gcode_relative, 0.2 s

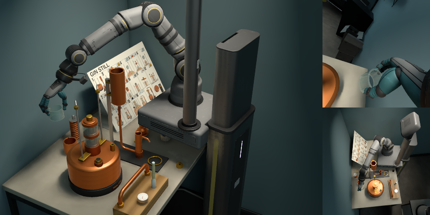R 321 473 1025, 0 0 -100, 38 92 0, 49, tips 13 9 104, 18 70 105, 3 71 105. Base. Camera -757 1298 1841, 50 -69 -53, -81 -59 0

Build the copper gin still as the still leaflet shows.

G91 G1 X-31.7 Y-6.5 Z30.7 A0.0 B0.2 C-7.6 S34.8
